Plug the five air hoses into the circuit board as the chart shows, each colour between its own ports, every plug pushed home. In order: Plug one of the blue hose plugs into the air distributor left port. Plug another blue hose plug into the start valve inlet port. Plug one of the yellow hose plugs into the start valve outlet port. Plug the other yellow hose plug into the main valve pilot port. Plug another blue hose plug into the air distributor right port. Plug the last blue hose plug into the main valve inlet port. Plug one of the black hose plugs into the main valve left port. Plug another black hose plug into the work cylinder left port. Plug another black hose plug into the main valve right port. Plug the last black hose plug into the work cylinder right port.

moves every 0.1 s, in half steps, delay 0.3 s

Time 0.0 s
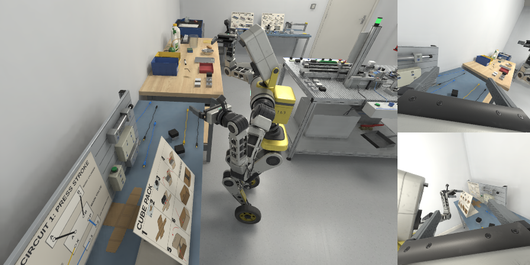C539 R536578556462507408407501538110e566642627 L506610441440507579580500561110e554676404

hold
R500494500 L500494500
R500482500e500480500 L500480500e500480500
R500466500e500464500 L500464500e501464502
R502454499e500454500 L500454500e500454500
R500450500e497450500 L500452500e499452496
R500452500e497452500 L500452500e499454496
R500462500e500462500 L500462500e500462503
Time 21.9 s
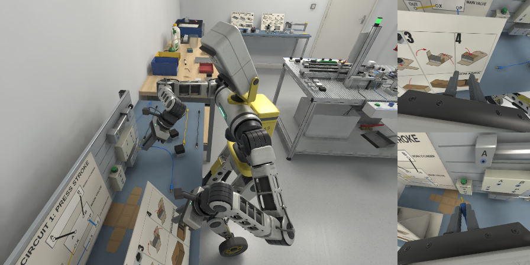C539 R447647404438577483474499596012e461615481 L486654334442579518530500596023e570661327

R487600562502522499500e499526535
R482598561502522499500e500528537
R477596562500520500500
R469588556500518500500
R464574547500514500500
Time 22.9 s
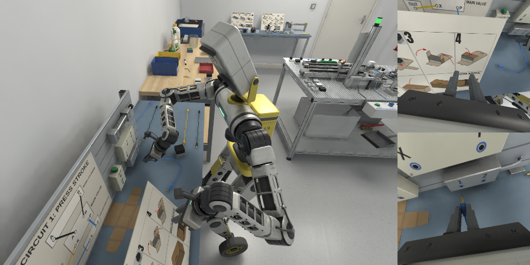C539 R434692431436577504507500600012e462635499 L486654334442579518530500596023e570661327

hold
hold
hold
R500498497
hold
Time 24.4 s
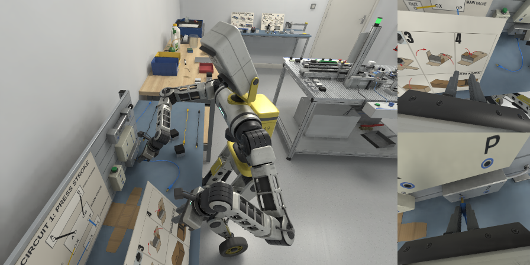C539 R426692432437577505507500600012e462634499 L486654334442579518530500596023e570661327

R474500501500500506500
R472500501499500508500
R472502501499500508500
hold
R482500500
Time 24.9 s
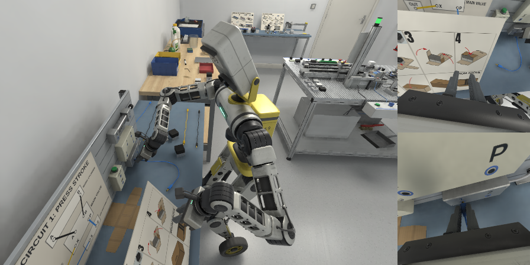C539 R424692432437578505507499600012e462634499 L486654334442579518530500596023e570661327

R487498501498500504500
R489498499498500501500
hold
hold
hold
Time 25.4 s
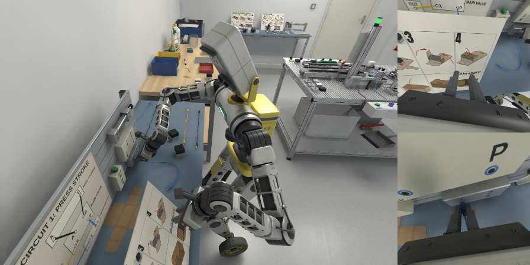C539 R424692432438578505507499600012e461634499 L486654334442579518530500596023e570661327

hold
R484498500
R482496500
R476498500500500506500
R473500500498500510500
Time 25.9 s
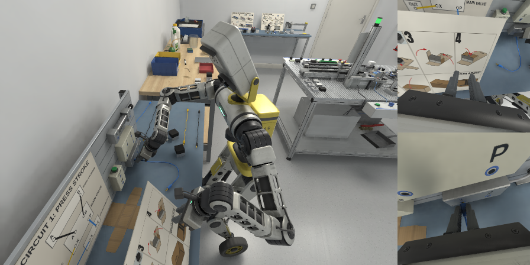C539 R424692432438578505507499600012e462634499 L486654334442579518530500596023e570661327

R473502500498500513500
R473502500499500511500
R482500500500500506500e499494498
R489498499498500501500e498492501
hold
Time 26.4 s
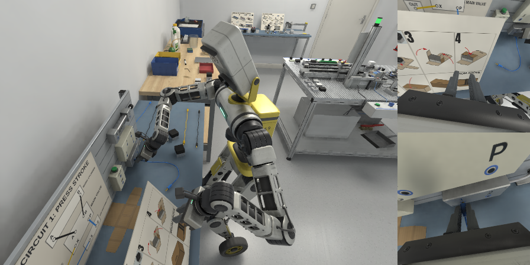C539 R424692432436577505507499600012e462635499 L486654334441579518530500596023e570661327

R489498499498500501500
hold
hold
R486498499
R482496500
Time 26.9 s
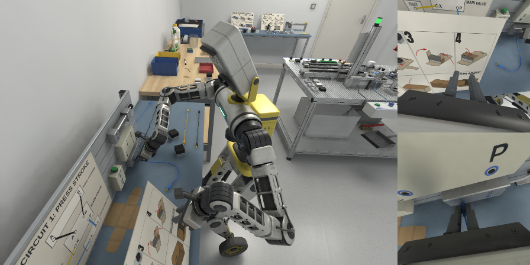C539 R424692432437578505506499600012e461634499 L486654334442579518530500596023e570661327

R479498500498500507500
R476500500499500511500
R473502500500500516500
R473502500500502516500
R482502500498502504500
R489500499496500495500
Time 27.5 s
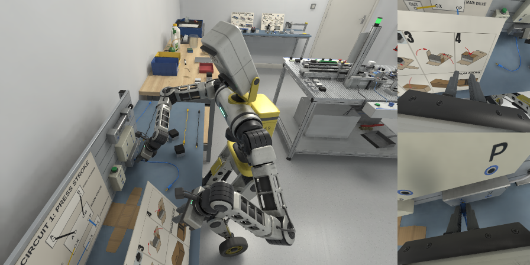C539 R424692432435576505506499600012e462634499 L486654334442579518530500596023e570661327

R492500499497500497500
R492500499
hold
hold
R486500499
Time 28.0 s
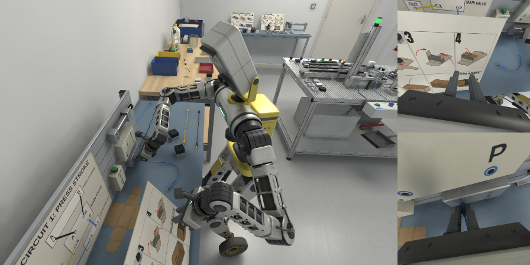C539 R424692432436577505507500600012e461634499 L486654334442579518530500596023e570661327

R482498500
R479500500
R476502500500500506500
R477504498499500508500
R476504500499500508500
hold
R474504501
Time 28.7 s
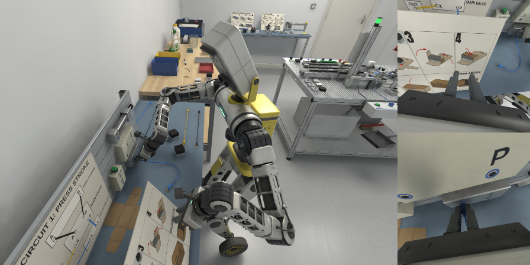C539 R423692432436577505507499600012e462634499 L486654334442579518530500596023e570661327

hold
hold
R486502499498500501500
R497500500499500498500
R499498498
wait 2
